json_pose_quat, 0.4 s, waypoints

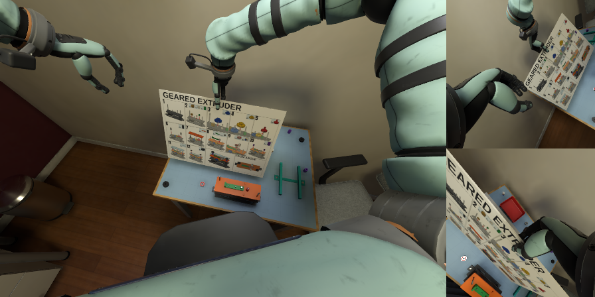R 494 -92 295, -46 17 -87, 82 -30 -50, 0, tips 13 33 103, 17 43 105, 2 42 104. L 465 161 437, 1 0 -100, -66 75 -1, 20, tips 13 -23 105, 20 -56 105, 5 -56 105. Base. Head -13 54. Camera 98 -15 679, 51 -13 -85, -22 -98 2
{"right": {"position": [0.494, -0.092, 0.295], "rotation": [0.211, -0.792, -0.554, 0.145], "gripper": 0.000, "thumb": [0.013, 0.033, 0.103], "index": [0.017, 0.043, 0.105], "middle": [0.002, 0.042, 0.104]}, "left": {"position": [0.465, 0.161, 0.437], "rotation": [0.002, -0.353, 0.936, -0.003], "gripper": 0.020, "thumb": [0.013, -0.023, 0.105], "index": [0.020, -0.056, 0.105], "middle": [0.005, -0.056, 0.105]}, "base": [0.000, 0.000, 0.000], "head": [-0.221, 0.950]}

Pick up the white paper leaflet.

{"right": {"position": [0.473, -0.160, 0.308], "rotation": [0.220, -0.820, -0.511, 0.136], "thumb": [0.018, 0.069, 0.079], "index": [0.015, 0.019, 0.089], "middle": [0.005, 0.031, 0.097]}, "left": {"position": [0.464, 0.160, 0.437], "rotation": [0.003, -0.353, 0.936, -0.003], "gripper": 0.021, "middle": [0.005, -0.055, 0.105]}, "head": [-0.222, 0.948]}
